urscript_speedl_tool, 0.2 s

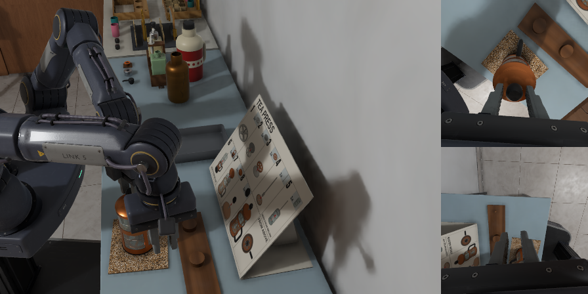R -94 613 480, 0 100 0, -94 0 -33, 20. L -207 724 717, 0 100 1, 72 0 -69, 37. Base. Camera 912, 1 63 78, 100 -1 0

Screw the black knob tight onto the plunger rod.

speedl(in_tool([0.000, 0.000, 0.000, 0.00, 0.00, 0.00]), a=5) # right
rq_move(208) # right
speedl(in_tool([-0.003, -0.002, 0.004, -0.01, -0.04, -0.01]), a=5) # left
rq_move(255) # left
set_base([0.000, 0.000, 0.00])
